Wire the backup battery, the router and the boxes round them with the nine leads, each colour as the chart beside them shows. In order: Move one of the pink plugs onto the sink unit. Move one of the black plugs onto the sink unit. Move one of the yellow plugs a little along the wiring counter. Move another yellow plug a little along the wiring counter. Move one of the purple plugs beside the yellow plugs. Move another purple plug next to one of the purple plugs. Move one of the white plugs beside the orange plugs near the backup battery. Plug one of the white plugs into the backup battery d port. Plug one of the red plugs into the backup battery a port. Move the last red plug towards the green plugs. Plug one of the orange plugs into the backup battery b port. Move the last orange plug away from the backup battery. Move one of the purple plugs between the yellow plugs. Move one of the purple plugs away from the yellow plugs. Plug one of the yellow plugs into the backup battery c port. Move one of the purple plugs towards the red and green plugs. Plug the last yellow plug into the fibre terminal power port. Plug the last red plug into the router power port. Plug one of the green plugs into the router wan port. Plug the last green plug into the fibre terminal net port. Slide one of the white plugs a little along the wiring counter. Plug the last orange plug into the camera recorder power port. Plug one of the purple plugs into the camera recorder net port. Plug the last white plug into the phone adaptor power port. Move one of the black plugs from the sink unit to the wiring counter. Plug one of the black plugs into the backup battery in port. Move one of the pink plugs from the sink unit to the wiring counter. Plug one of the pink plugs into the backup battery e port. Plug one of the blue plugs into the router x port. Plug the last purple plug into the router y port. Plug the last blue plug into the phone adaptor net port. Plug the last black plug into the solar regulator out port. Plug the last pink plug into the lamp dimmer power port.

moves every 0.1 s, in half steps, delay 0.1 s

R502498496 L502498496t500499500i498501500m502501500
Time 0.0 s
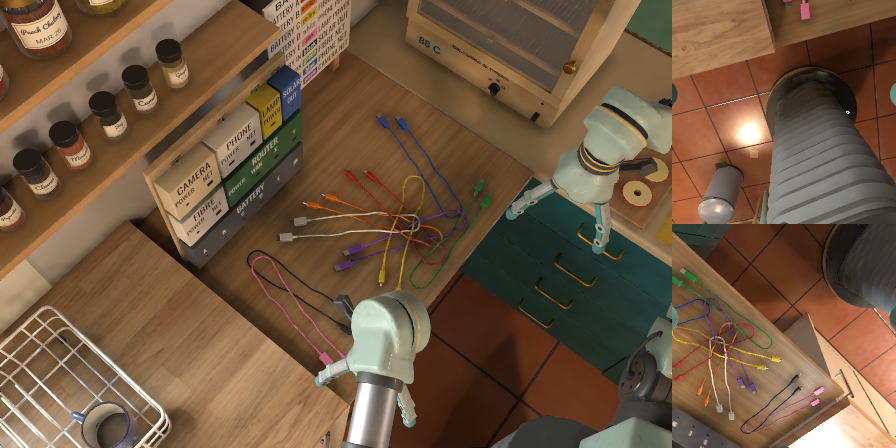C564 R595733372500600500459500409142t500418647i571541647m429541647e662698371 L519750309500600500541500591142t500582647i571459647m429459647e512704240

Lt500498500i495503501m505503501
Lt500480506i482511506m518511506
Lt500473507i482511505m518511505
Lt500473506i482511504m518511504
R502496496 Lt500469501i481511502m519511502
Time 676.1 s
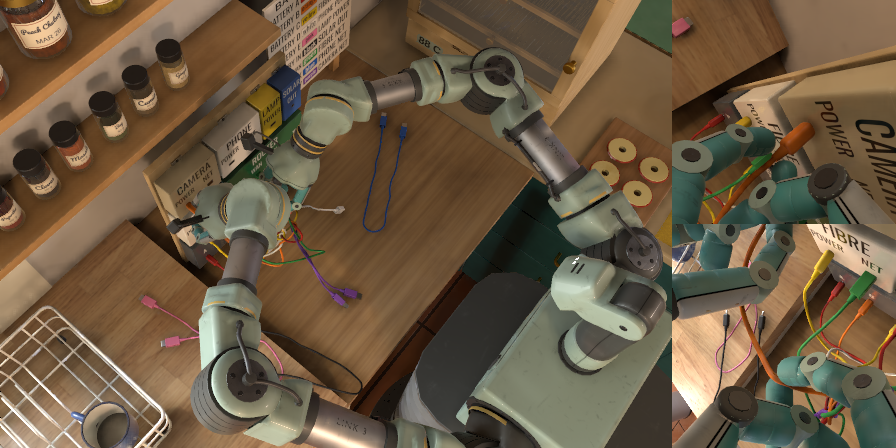C564 R473765388452580463543558570012t500528601i507500643m493501643e570721426 L444763384447577536437436544022t500472600i513493646m488493645e473709292

Lt500500501m500500501
Rt500500499 Li499500500
Rt500499498 Lt500499502
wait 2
Lt500500501
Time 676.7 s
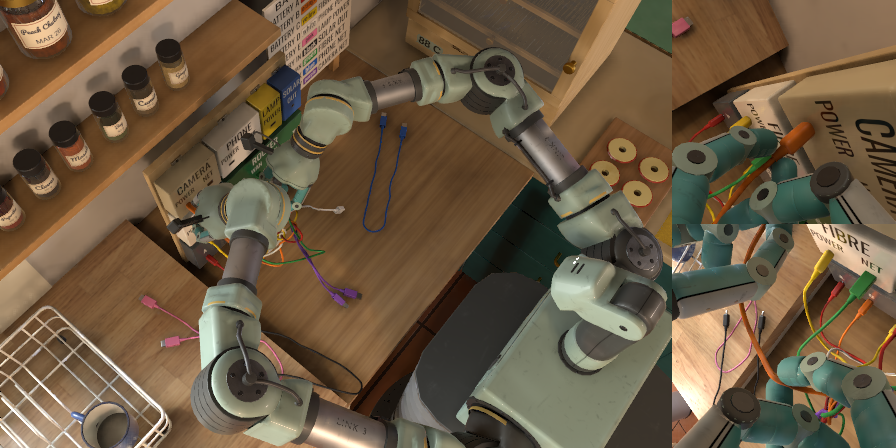C564 R473765388452580463543558570012t500528600i507500643m493501643e570721426 L444763384447577536437436544021t500472602i512493646m488493646e473709293

Rt500500501 L505492496t500501498
R503498500 L506484492500504500500
R504500502t500501502 L512470480501508502500e501486476
R505504503 L516454466503514500500e500480456
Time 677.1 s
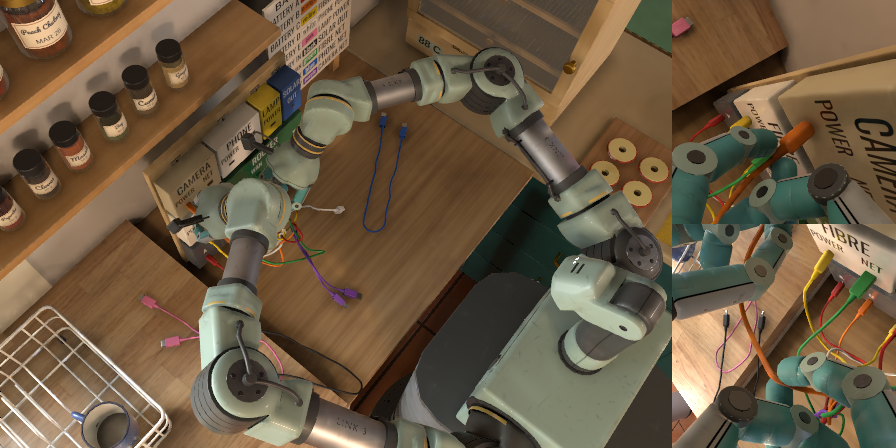C564 R473765388452580463543558570012t500528601i507500643m493501643e570721426 L444762384448577536437436545021t500472600i512493646m488493646e473708291

R505506506499500498500 L519446442503520500500
R505510506t500500498 L520446415500526500500t500500501
R502514509497502497500t500499498 L518456388500530500500
R501520510497504497500 L516470367500534500500t500499502
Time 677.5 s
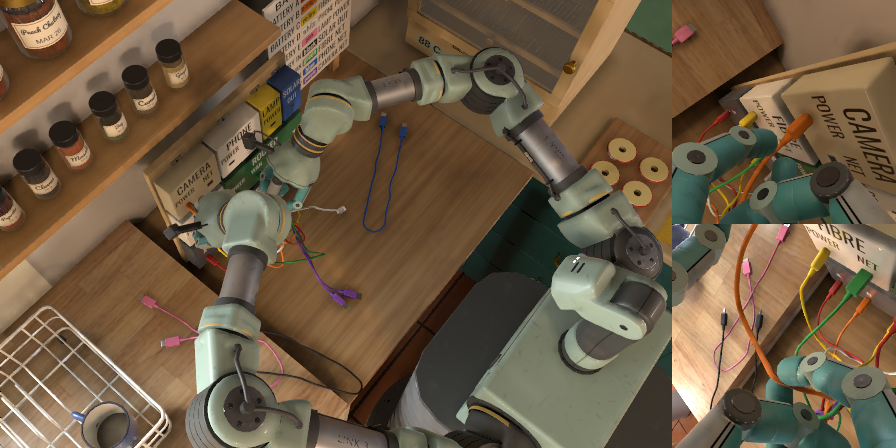C564 R473767389453580463543558569012t500528601i507500643m493501643e570722426 L447754375452577543443436551021t500472600i512493646m488493646e473705276

R499524511496506495500 L511484355500534500500
R499526511496508495500 L509496349500534500500
R499524511496508495500 L507508350499532498500t500500498
R500524513496508495500t500501501 L506520351499530498500
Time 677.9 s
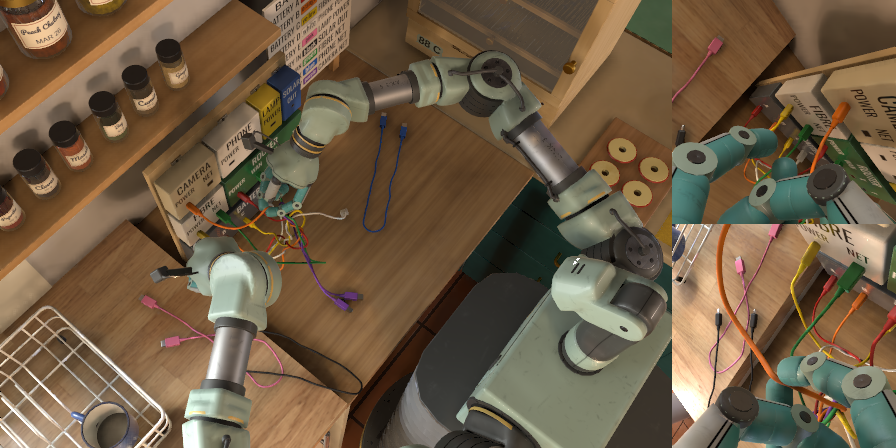C564 R473771391454580463547558567012t500528600i507500643m493501643e570725427 L448752352460576551453435560021t500472602i512493646m488493646e473712248

R500522513496506495500t500501502 L504528358499528498500t500501498
R502518512 L502536365499524498500
R502510506499504498500 L501532387500520500500
R503504503t500500499 L502526415500516500500t500500501
